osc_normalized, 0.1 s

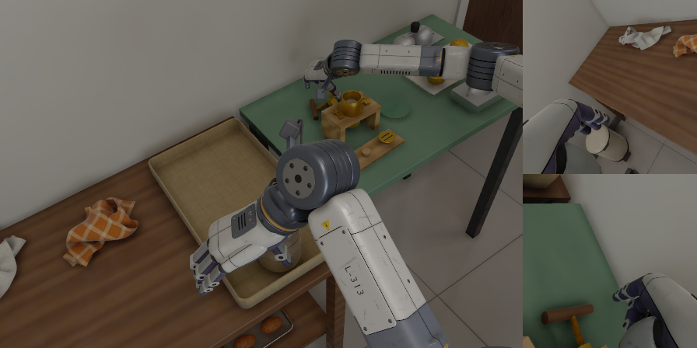R 414 -770 69, -23 -25 -94, 73 -69 0, 68, tips 15 -9 124, 15 103 125, 6 43 74, -10 40 66, -22 39 60. L 639 -58 370, 0 0 -100, -100 0 0, 96, tips 15 12 123, 21 -106 124, 4 -106 125, -13 -107 122, -28 -104 102. Base. Camera 582 300 965, 3 -66 -75, -99 8 -10

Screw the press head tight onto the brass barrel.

[0.027, -0.004, -0.009, 0.011, -0.027, -0.211, -0.40, 0.000, 0.000, 0.000, 0.000, 0.000, 0.000, 0.000, 0.000, 0.000, 0.000, 0.000, 0.000, 0.000, 0.000, 0.000, 0.000, 0.000, 0.000, 0.000, 0.000, 0.000, -1.00, 0.000, 0.000, 0.000, 0.000, 0.000, 0.000, 0.000, 0.000, 0.000, 0.000, 0.000, 0.000, 0.000, 0.000, 0.000, 0.000, 0.000, 0.000]
